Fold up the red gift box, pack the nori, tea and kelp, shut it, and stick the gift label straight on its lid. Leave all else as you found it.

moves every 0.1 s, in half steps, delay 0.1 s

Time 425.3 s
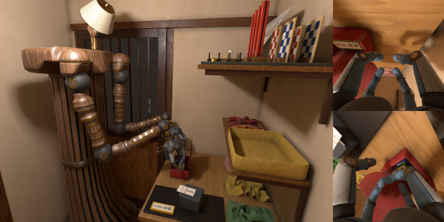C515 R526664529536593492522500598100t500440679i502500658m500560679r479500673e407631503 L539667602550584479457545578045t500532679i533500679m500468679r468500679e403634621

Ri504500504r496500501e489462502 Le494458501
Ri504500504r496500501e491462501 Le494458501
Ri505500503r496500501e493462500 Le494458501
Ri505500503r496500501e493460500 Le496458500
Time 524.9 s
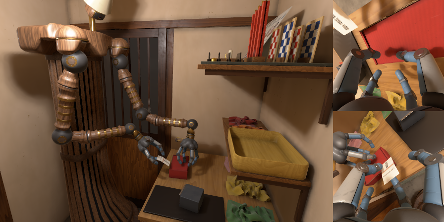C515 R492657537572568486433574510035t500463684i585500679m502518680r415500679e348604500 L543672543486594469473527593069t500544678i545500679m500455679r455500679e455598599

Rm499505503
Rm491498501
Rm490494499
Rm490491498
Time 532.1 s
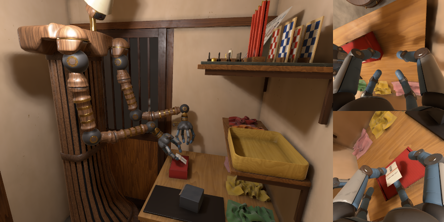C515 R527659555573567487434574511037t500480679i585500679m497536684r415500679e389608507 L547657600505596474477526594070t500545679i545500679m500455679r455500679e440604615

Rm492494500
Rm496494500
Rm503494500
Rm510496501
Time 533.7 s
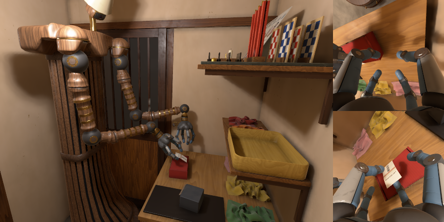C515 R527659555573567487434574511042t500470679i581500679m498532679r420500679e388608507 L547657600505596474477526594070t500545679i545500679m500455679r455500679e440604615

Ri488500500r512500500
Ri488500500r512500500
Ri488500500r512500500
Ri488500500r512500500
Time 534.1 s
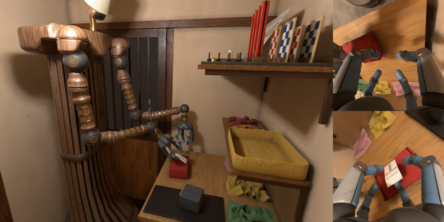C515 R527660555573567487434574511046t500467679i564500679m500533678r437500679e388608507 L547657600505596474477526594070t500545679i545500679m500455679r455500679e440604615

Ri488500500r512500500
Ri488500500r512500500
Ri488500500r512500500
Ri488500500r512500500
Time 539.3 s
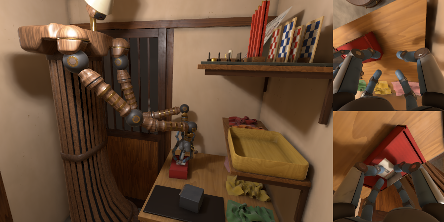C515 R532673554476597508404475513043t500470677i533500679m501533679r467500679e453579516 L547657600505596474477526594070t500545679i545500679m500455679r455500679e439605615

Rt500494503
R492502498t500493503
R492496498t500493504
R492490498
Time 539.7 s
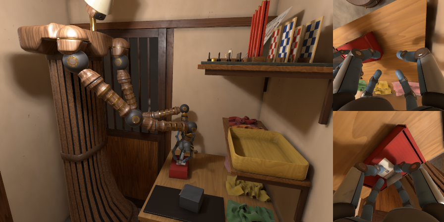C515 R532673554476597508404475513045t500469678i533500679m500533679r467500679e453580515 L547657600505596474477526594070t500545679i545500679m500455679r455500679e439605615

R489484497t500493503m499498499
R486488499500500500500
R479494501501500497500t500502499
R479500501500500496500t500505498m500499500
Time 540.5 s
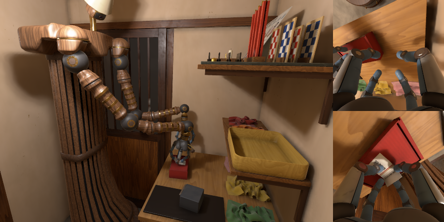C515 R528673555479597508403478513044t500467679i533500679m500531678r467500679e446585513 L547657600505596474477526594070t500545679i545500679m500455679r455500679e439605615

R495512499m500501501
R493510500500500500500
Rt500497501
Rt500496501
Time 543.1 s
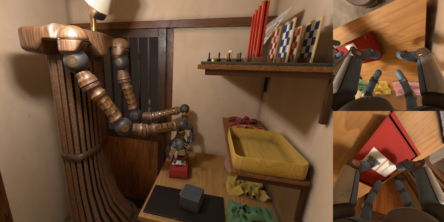C515 R522671555484599507402484514078t500445683i543500679m500543679r457500679e436592511 L547657600505596474477526594070t500545679i545500679m500455679r455500679e439605615

R495518499t500509497
R497514499t500505498
hold
Rt500501500
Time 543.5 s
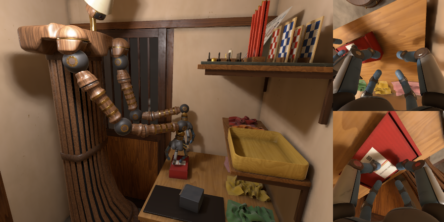C515 R522674555485599507402484514066t500457678i543500679m500543679r457500679e436592511 L547657600505596474477526594070t500545679i545500679m500455679r455500679e439604615

hold
R490500499t500500501
R490490499
R488482500t500499501
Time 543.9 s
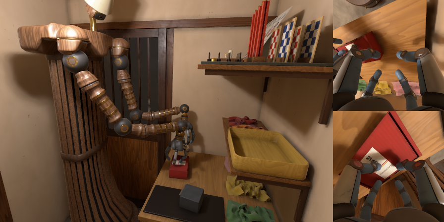C515 R522674556485599506402484514065t500459678i543500679m500543679r457500679e436592511 L547657600505596474477526594070t500545679i545500679m500455679r455500679e439605615

R480480502
R476494503
R481508500
R490516499
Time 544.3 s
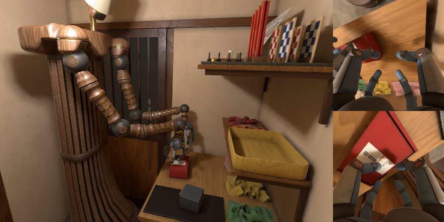C515 R518671556484599507402483514065t500458679i543500679m500543679r457500679e433594511 L547657600505596474477526594070t500545679i545500679m500455679r455500679e439605615

R496518498
R499512498
Rt500498501
R495506499t500496501
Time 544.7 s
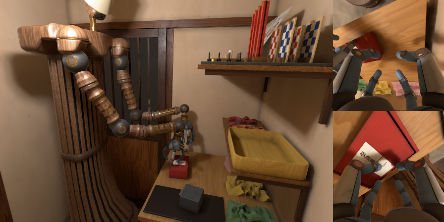C515 R518674556484599507402484514063t500460678i543500679m500543679r457500679e433594511 L547657600505596474477526594070t500545679i545500679m500455679r455500679e439604615

Rt500495502
R495498499
R496488500t500494502
R489482502t500495502
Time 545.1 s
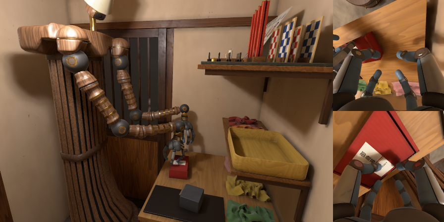C515 R517674556485599507402484514064t500459678i543500679m500543679r457500679e432594511 L547657600505596474477526594070t500545679i545500679m500455679r455500679e439604615

R478480502t500499500
R475492501t500502499
R481508500
R488518500
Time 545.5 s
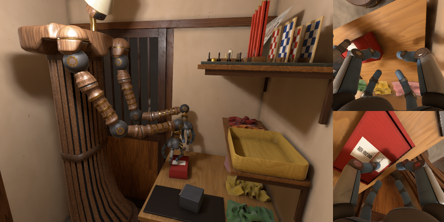C515 R514671557484599507402483514068t500455679i543500679m500543679r457500679e429596510 L547657600505596474477526594070t500545679i545500679m500455679r455500679e439605615

R495520499t500501500
R499512498
hold
hold
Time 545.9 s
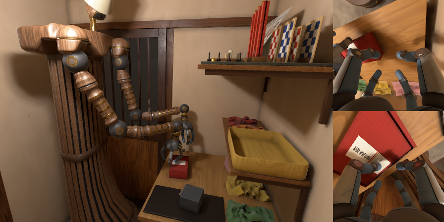C515 R514674557484599507402484514064t500459678i543500679m500543679r457500679e429596510 L547657600505596474477526594070t500545679i545500679m500455679r455500679e439604615

Rt500497502
R495498499t500496502
R493488500
R487482501
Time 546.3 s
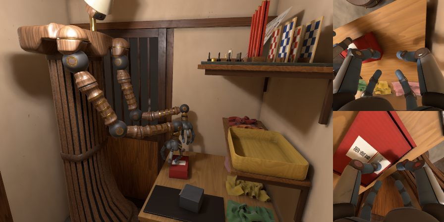C515 R513674557485599507402484514065t500459679i543500679m500543679r457500679e429596510 L547657600505596474477526594070t500545679i545500679m500455679r455500679e439604615

R478480502t500499500
R478492502t500501499
R482508501
R488518500
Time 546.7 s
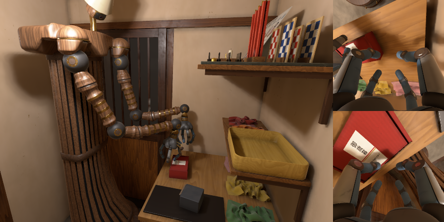C515 R511671557484599507402484514068t500456680i543500679m500543679r457500679e426598510 L547657600505596474477526594070t500545679i545500679m500455679r455500679e439605615

R495518499
R499512498
hold
hold
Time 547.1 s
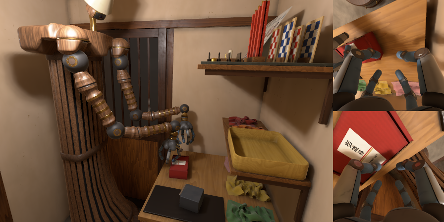C515 R509674558484599507402484514064t500459678i543500679m500543679r457500679e425598510 L547657600505596474477526594070t500545679i545500679m500455679r455500679e439604615

Rt500497502
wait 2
Rt500496502
hold
Rt500495502
R495496499
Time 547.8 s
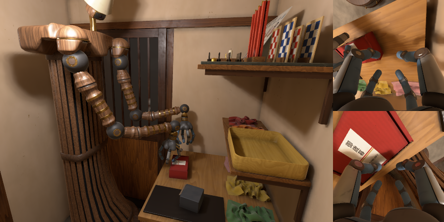C515 R509674558485599506402484514064t500459678i543500679m500543679r457500679e425598510 L547657600505596474477526594070t500545679i545500679m500455679r455500679e439604615

R495482499t500494502
R498466497
R499454494500500500500t500501499
R494454471500500496500t500503499
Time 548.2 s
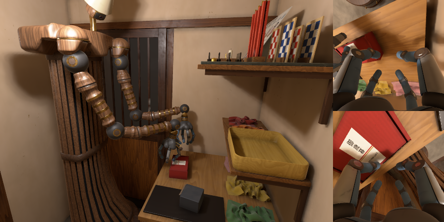C515 R509671557484599507402484514069t500454680i543500679m500543679r457500679e424598510 L547657600505596474477526594070t500545679i545500679m500455679r455500679e439605615

R490460441498500489500
R488468421497500488500
R487470412496500486500
R489472411496500486500
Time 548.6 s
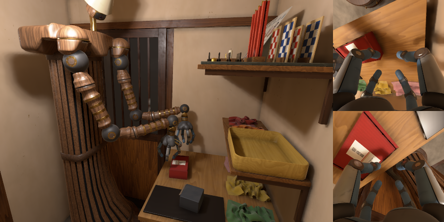C515 R508662547491599506401490514067t500457679i543500679m500543679r457500679e417602506 L547657600505596474477526594070t500545679i545500679m500455679r455500679e439605615

R487474412496500486500
R489474411495500484500
R489472411495500484500
R488472414496500486500
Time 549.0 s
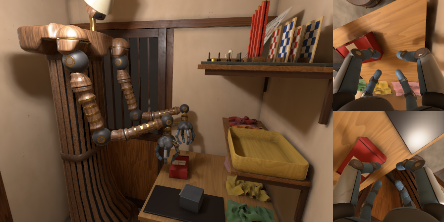C515 R506656528503600504401502514067t500457679i543500679m500543679r457500679e404605502 L547657600505596474477526594070t500545679i545500679m500455679r455500679e439604615

R488474417496500486500
R491480433497500488500
R494486455498500492500
R497492476
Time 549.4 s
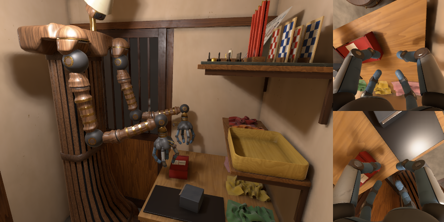C515 R505650510513599502402513514067t500457679i543500679m500543679r457500679e395607501 L547657600505596474477526594070t500545679i545500679m500455679r455500679e440604615

R498498492
hold
hold
hold
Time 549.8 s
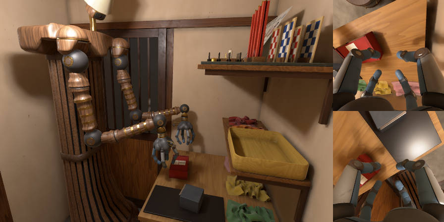C515 R505650507515599502402514514067t500457679i543500679m500543679r457500679e394607501 L547657600505596474477526594070t500545679i545500679m500455679r455500679e440604615

hold
hold
hold
R497498499
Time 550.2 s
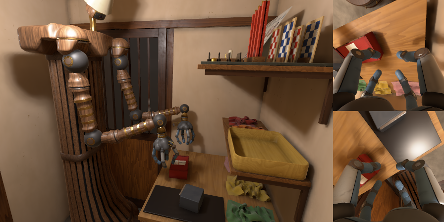C515 R505650507515599501402514514067t500457679i543500679m500543679r457500679e394607501 L547657600505596474477526594070t500545679i545500679m500455679r455500679e440604615

hold
hold
hold
hold
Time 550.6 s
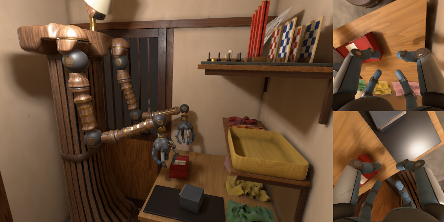C515 R505649507515599501402514514067t500457679i543500679m500543679r457500679e394607501 L547657600505596474477526594070t500545679i545500679m500455679r455500679e440604615

done
